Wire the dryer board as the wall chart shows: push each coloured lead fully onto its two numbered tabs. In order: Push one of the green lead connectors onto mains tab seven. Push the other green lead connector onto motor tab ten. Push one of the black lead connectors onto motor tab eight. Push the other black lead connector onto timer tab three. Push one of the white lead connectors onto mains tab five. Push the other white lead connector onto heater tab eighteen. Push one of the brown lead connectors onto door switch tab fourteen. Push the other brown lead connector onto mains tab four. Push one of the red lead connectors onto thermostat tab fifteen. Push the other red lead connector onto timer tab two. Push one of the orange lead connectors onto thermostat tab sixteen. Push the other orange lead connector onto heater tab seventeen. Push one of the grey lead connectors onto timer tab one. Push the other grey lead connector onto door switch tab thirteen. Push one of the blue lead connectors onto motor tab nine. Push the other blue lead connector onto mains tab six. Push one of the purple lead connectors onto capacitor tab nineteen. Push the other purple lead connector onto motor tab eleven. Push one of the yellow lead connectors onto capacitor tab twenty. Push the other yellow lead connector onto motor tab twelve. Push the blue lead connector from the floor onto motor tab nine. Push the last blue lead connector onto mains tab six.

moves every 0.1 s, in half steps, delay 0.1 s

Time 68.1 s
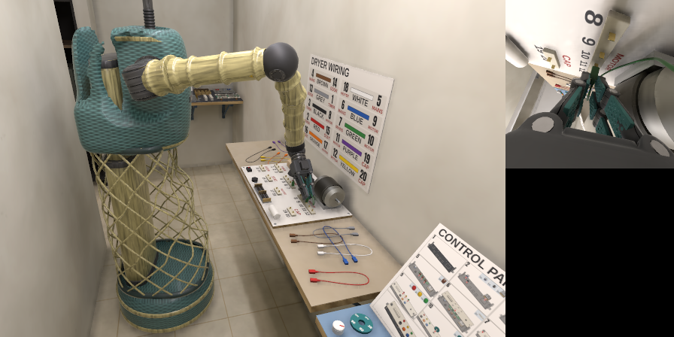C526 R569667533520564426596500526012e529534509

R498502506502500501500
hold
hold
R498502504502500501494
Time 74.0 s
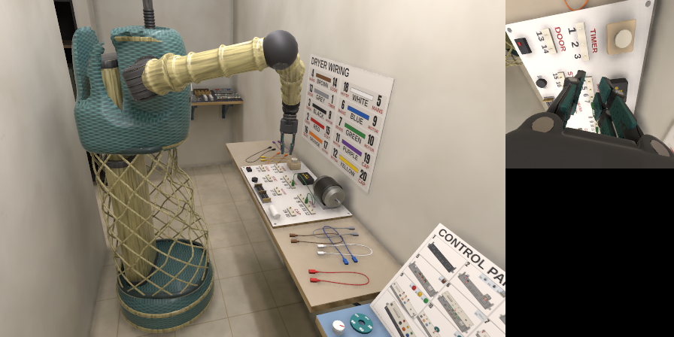C526 R552648608498599487598500481026e529527517

R470510635505532498500
R470510635503530497500
R469508637503530497500
R470508635504530500500
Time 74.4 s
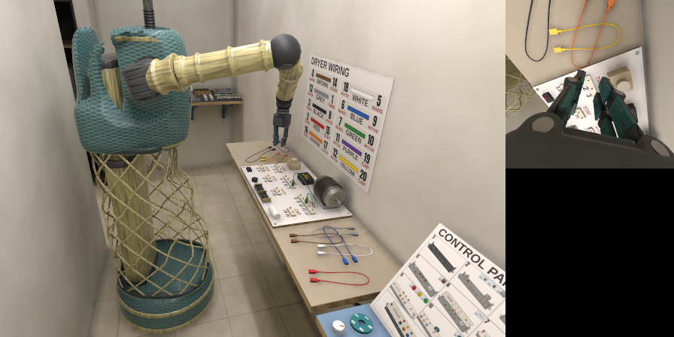C526 R545651637496599490591499459026e535530541

R470508635505532498500
R471510633503532497500
R471514633503530497500
R471522633503532497500
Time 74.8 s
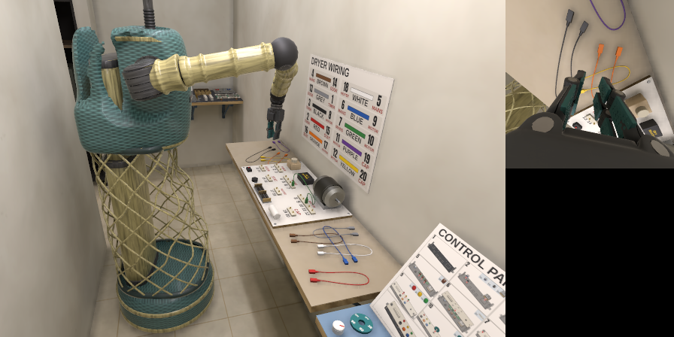C526 R539652666495600492579499439026e535535567

R474538615503532497500
R486566574503528497500
R494578534503522497500
R501562509503514499500
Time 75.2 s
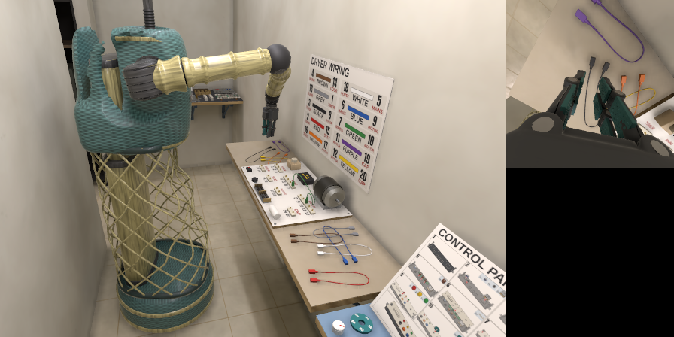C526 R534661690495600495563499423026e532544588

R503536499503506499500
hold
R498504499
R500500500
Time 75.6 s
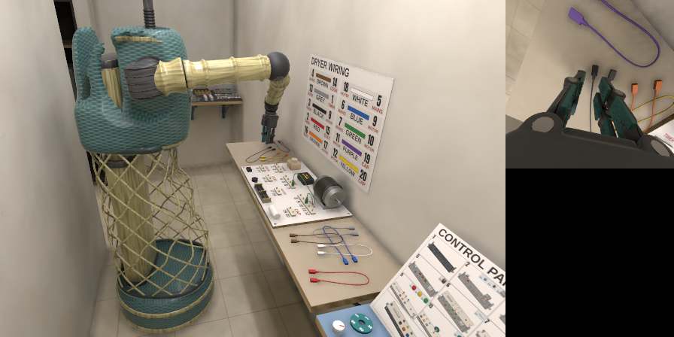C526 R534670692495600496558500419026e532550591

hold
hold
R497510497500496500500
R496522494500492500500
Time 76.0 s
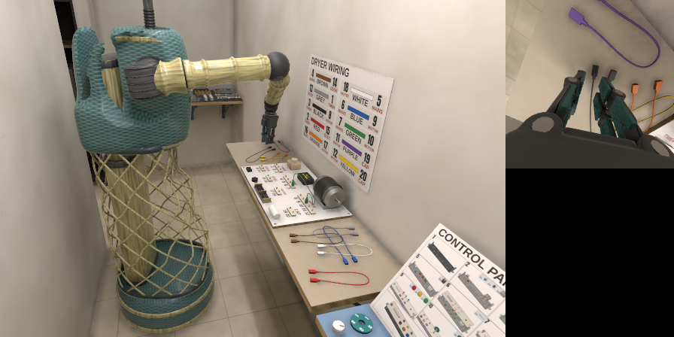C526 R534670692495600496558500419026e532550591

R497528492500490500500
R497526492500490500500
R498524495
R498522499500498500500
